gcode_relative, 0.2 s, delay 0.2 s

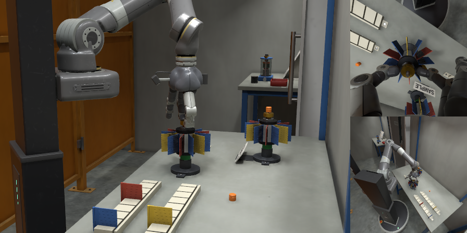R 290 -277 1006, 0 0 -100, 30 95 0, 38, tips 0 -32 158, 30 117 163, 0 29 160, -30 119 162. Base. Camera -359 -1433 1296, 46 87 -20, 88 -47 0

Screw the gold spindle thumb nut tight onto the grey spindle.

G91 G1 X-1.0 Y0.3 Z0.3 A0.2 B0.0 C24.1 S38.0
M100 (index) 0.0 0.0 -1.1
M100 (ring) 0.0 0.6 -1.0
